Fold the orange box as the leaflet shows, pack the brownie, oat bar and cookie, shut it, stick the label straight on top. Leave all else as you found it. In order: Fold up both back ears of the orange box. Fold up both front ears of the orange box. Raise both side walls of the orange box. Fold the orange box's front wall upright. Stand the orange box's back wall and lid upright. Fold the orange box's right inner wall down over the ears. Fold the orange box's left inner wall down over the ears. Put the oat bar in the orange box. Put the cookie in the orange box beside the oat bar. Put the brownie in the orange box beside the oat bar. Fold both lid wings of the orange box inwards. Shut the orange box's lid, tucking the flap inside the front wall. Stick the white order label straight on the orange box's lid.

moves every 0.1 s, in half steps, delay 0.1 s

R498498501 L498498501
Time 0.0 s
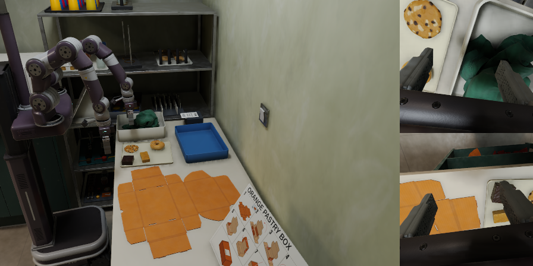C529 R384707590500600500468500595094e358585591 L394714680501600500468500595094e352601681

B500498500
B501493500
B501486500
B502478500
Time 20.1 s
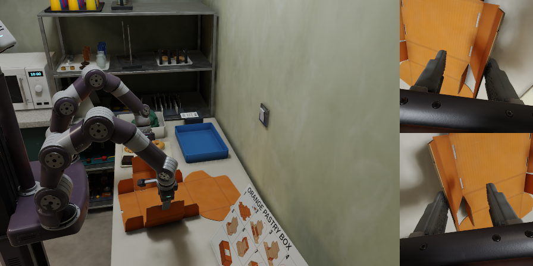C529 R462711503488593535468463587058e420610472 L439711567512593465469537588055e388608566

R467532582 L527534417
R476538561 L521540438
R500524496 L497522504
R523502430 L476500568
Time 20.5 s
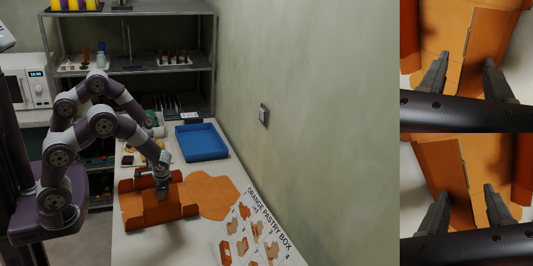C529 R456718518487593535468463587051e421614478 L444718552512593465469537587051e393612562

R535488401 L464488597
R534480399499500498500 L463480600503500501500
R526450422490500494500 L474452578513500502500
R508426448481500490500 L490428553523500504500
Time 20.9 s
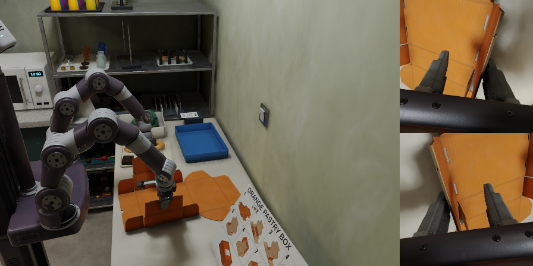C529 R463715499488593535468463587051e421611468 L437715572512593465469537588051e387609570

R465444469477500487500 L530446529528500505500
R422482483477500487489 L573486512528500505489
R405514493476502486500 L599518505528500505500
R403530494476502486500 L601536502528500505500
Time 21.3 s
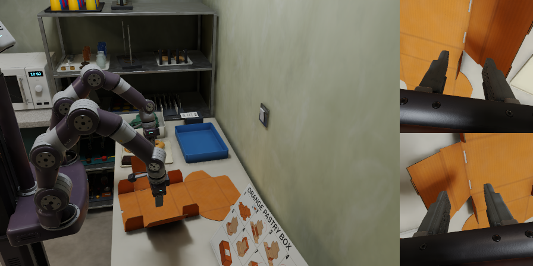C529 R453706493497598520466480592040e405602468 L447707577509598484468519593040e393610566

R401540495477500487500e452482513 L589554499525498504500
R409550495480500488500 L570566498522498506500
R442572498486500492500 L540574498511500512500
R477588499 L511576499501500518500
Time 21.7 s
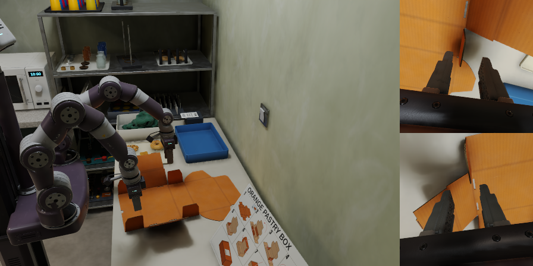C529 R434717493508600505466498594040e400602473 L464719577502600500466501594040e409625564

R494560501 L500548500498500513500
R498520501e525510516 L498516501497500504500e508516502
R497500499
hold
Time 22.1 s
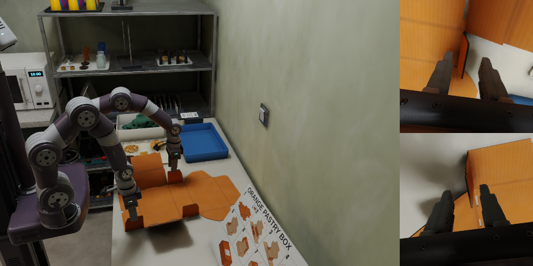C529 R433727493508600503466499594040e406606477 L465728577494600498466500594040e413630565

hold
hold
hold
hold
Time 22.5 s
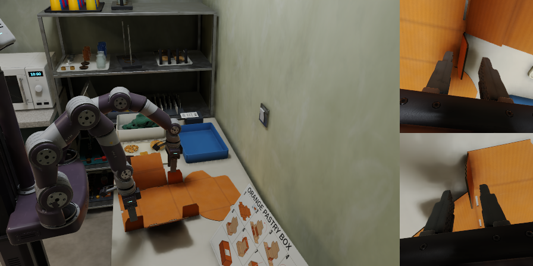C529 R433727493508600504466499594040e406606477 L465728577495600498466500594040e413630565

R498524505499500498500 L499522498502500499500
R500546512499502498489 L502544495502500499488
R500538512 L503538494
R499516507 L502516495
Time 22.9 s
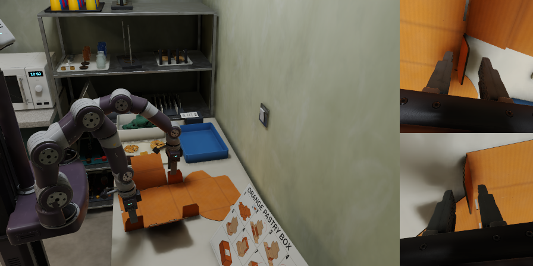C529 R433734495508600503467500594029e410611481 L465734576495600499467500594029e415635564

R496502502499500498500 L498502496
hold
hold
R500500500500500500471 L499498498500500500472
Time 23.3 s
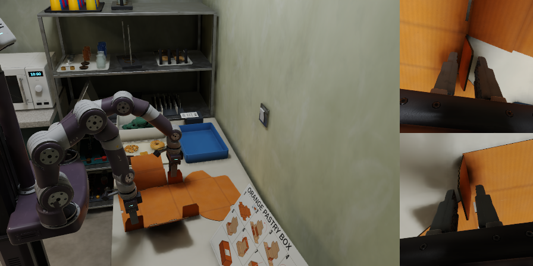C529 R433735495509600502467501594029e409612481 L466735576495600499466500594028e415635564

R500500500
hold
R495500496
L497498504502500499500
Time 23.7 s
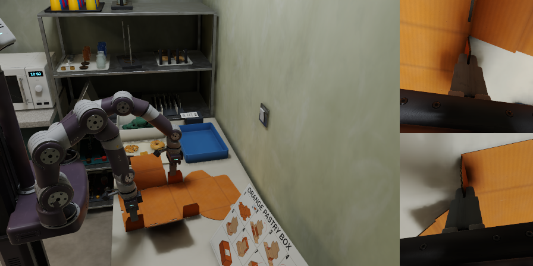C529 R433735496509600503466500594002e410611482 L466735575495600498466500594002e415635564

R500498496497502506500 L495498503503500494500
R503496496493502513500 L491496500507502487500
R511492499488502525500 L488494500513502477500
R514490501486502533500 L483494498514502467500
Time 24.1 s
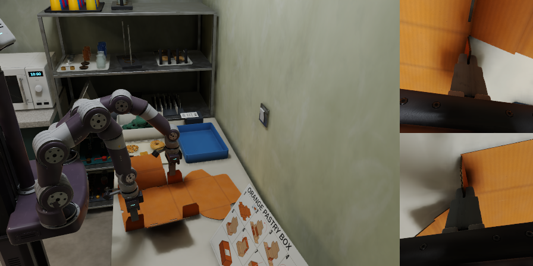C529 R434734496502600501465500594002e415611483 L465734575502600500466501594002e412630563

R515492503485502535500 L479494495517502464500
R516492505485502535500 L476494497517502464500
R514494504488504532500 L478496498515502469500
R513496502488504527500 L484496495511504474500
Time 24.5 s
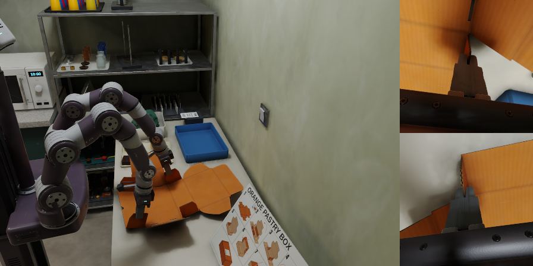C529 R439732498476597491465500594002e425617486 L461733574529595511465500594002e403622559

R506498499491504516500 L490498494506504485500
R495500496497504499500 L497498499501502502500
R490502494503502485500 L505498504497502515500
R488502495504502482500 L509500504496502518500
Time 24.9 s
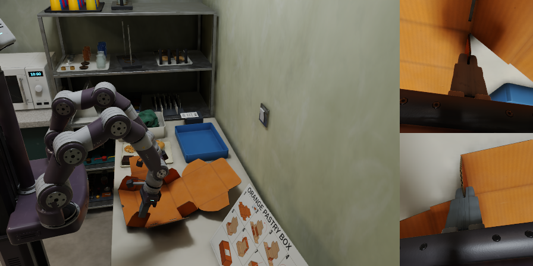C529 R439732498470595490465499594002e425617486 L460733573534593512465501594002e404621560

R493486499504498486528 L504486498499508514528
R497460506502490492500 L490458490502516508500
R493450513503480496500 L483448482502524504500
R484462516504470498500 L485462476503532505500
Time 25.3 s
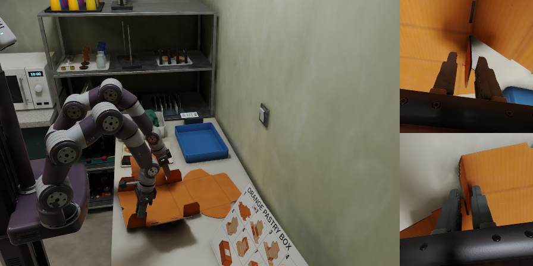C529 R438727499479597491460499591030e418611485 L459728572525596508472499596030e402616559

R478480519504464498500 L491476475503538505500
R477490520505462497500 L494486472504538507500
R475494521505462497540 L494490469504538507540
R472494520505464497500 L493492467504538507540
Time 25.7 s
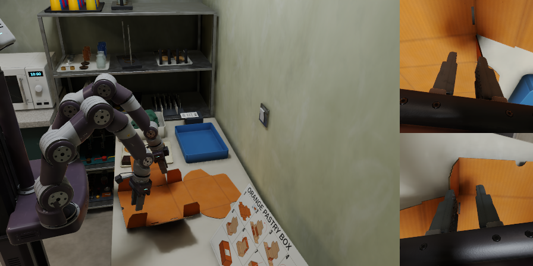C529 R434723503484598490437498577030e412608487 L457724566522597504499496600032e401614557

R472494520505462497500 L491494466504538507540
R471496518505462497500 L492498468501538506524
R472498520507462496500 L493506470501538506500
R472502520507462496500 L495516473504538507500
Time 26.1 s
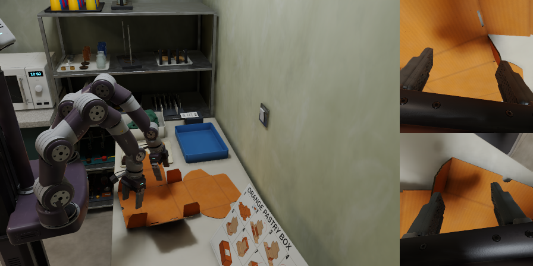C529 R428722507490599489417497556070e407606488 L456723559518598501528494596094e401614554

R476508518505462497500 L496524480504538507500
R479514516505464497500 L496528489502536508500
R483520514505464497500 L499530494501536506500
R488526511507462496500 L498532496503538505500
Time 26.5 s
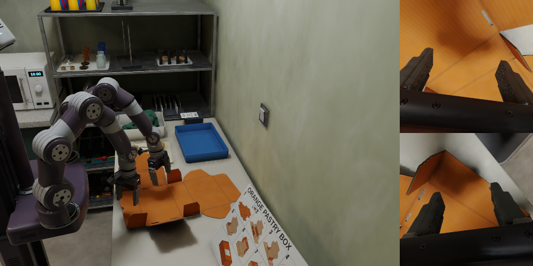C529 R423725511495600491405498530070e404607491 L455729556512599499554494584094e406618553

R492530507507462496500 L499532498504538507500
R494532506505462497500 L499532498504538507500
R495532503505462497500 L499532498503538505500
R497530504507462496500 L497530499503536505500
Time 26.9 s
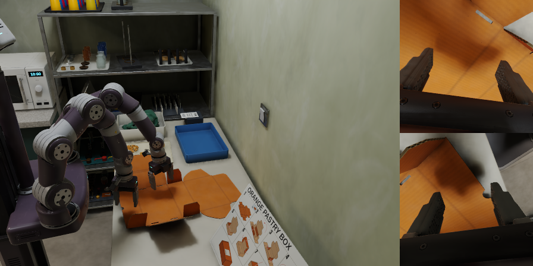C529 R422732513499600494400500501070e405611495 L456736555507600498577496564094e410624553

R497530504507464496500 L497530499504536507500
R497532504507462496500 L499532498504538507500
R496530502505468497500 L499534498503532505500
R496524502504480498500 L499538498502520504500
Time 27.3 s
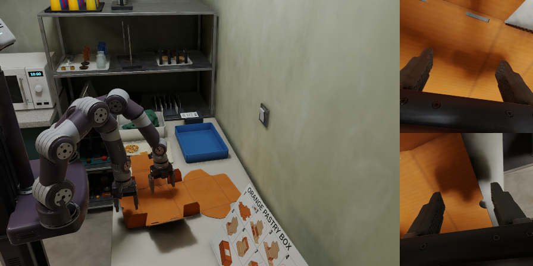C529 R422739514503600499404502473070e407616498 L456743555501600500592499540094e414631553

R496516502502490499500 L499534498500510500500
L497522499
L499510498
hold
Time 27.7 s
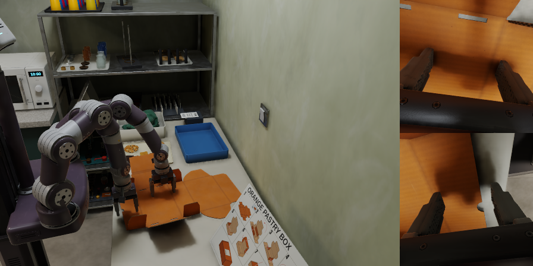C529 R421742515503600501406503466070e408618500 L456749555501600500594499534094e416634553

hold
hold
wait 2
R502500499
hold
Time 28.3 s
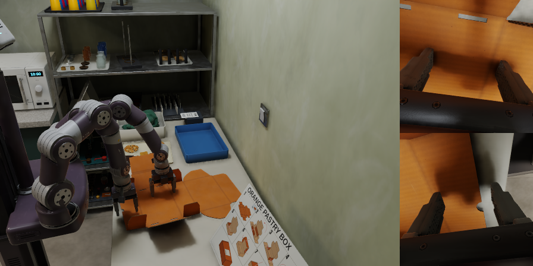C529 R421742515503600501406503467070e408618500 L456749555501600500594499534094e416634553

hold
hold
R504524500502494499500 L496510497
R509548500502492499500 L495512498
R515538503500494500500
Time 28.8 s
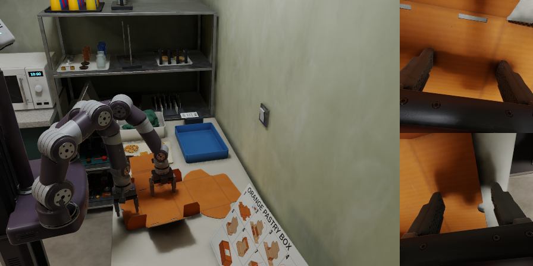C529 R422746515504600501407504464070e411623501 L456749555501600500594499534094e416634553

R519512506
R518498508
R515494506
R512482505
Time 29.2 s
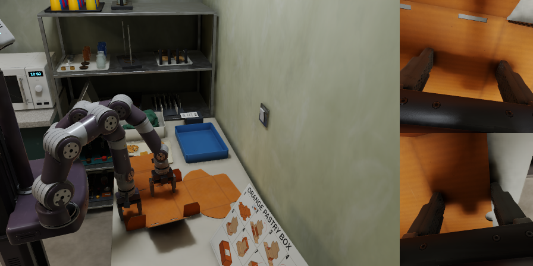C529 R425749515503600501407503462071e413624503 L456749555501600500594499534094e416634553

R514470508
R519458510
R526452513502500499500
R532450517501500502500
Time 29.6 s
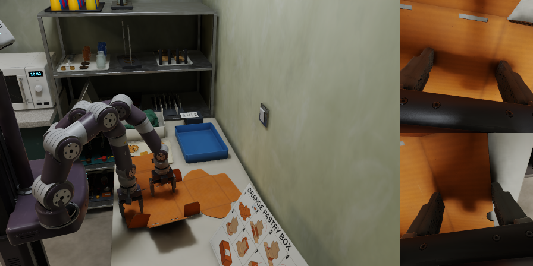C529 R427742516502600500407502462071e413618500 L456749555501600500594499534093e416635553

R539452522501502502500 L494512497
R547458524501502502500
R551466527
R553478526
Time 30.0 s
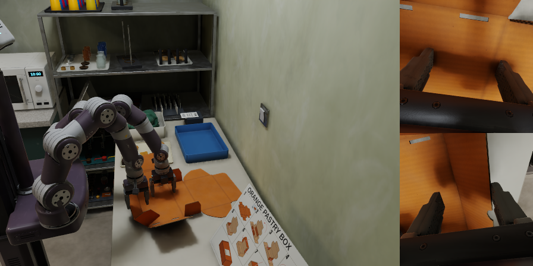C529 R435733519499600499408499462071e414614497 L456749555501600500594499534094e416635553

R544488522503502496460
R506500503503502496460
R470508487501502497460
R467510486501500497485
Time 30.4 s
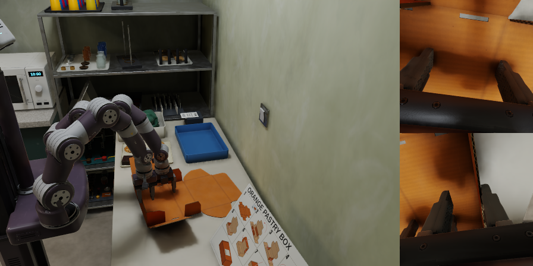C529 R439731521500600500407500463020e414614497 L456749555501600500594499534093e416634553

R480510493502500499481 L497506499
L514478513
L539450529
L563452548500500500500
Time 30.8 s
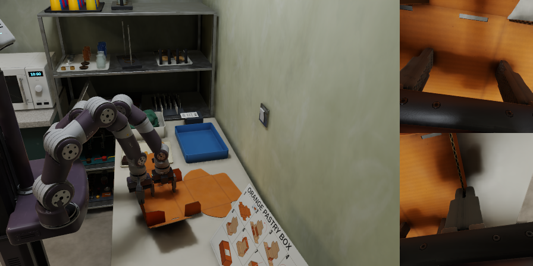C529 R436733520501600501408501462003e413614497 L459746557501600500594500534094e416633554

L569478563
L541496583
R496504497 L501502589
R496506497 L477500558502496499500
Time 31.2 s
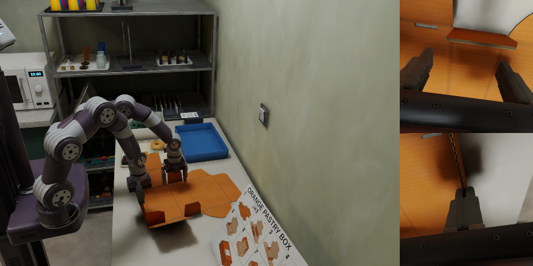C529 R436733520501600501407501462003e413614497 L469741572500600500594500534094e418638564

R495510498 L467494518502492499500
L468474495500494500500
L466456487500498504500
L459452484499500507500
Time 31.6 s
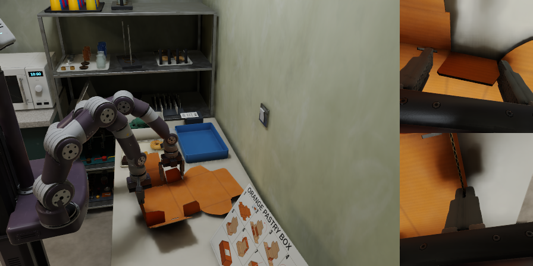C529 R436733520501600501408501461003e413614497 L464738577501600500593499537094e414631565

R498510496498504501500 L451456481498500508500
L442466477496500509500
L435476474
L432490471
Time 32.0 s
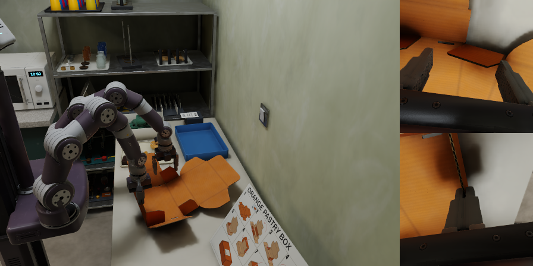C529 R436733520500600501408500460003e413614497 L454728573499600499593502537094e407621562

L432500471
L433514473498498505500
L436524476499498503500
L456526483499500503500
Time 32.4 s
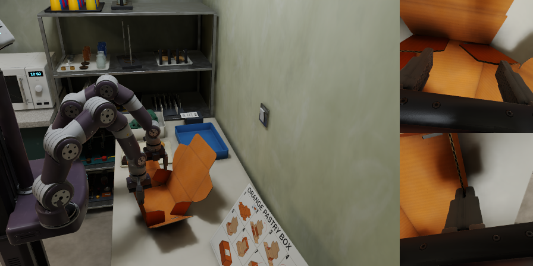C529 R436733520501600500408501460003e413614497 L442727568500600500593500537094e400614559

L483524489499500503481
R500510500 L498520492497500504500
L501516490
hold
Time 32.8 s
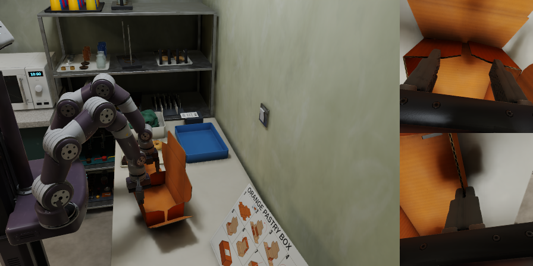C529 R436733520501600500408501460003e413614497 L438729566502600501593498537075e400614558

hold
hold
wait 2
R500510500499506503515 L496512497
R500504500 L496512497499500503496
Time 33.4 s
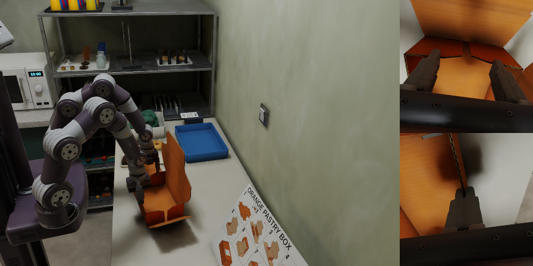C529 R436733520501600500408501460003e413614497 L439729565502600501593498537075e400614558

R500468500501510502500
R502422499501514502500 L496510497
R502410492501524506500
R510420485502534508500
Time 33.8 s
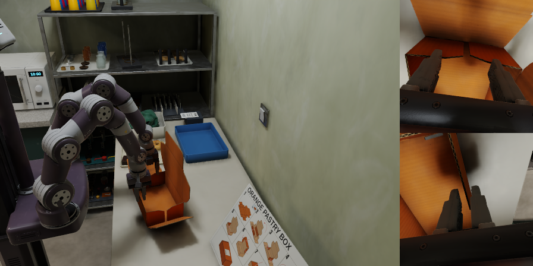C529 R436723520499600501405500468018e409607491 L438730565501600501593499538071e400614558

R527442469503538510500
R540464453503540510500
R549482444503538510500
R551492440503538510500
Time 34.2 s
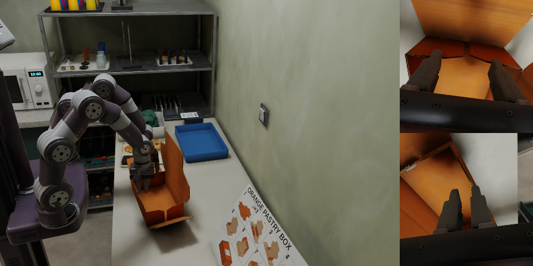C529 R443713512493600505400494495018e411603482 L438730565501600501593499538071e400614558

R553498439503538510500
R552500437502538508500
R550498438502538508500
R553498439504538507500
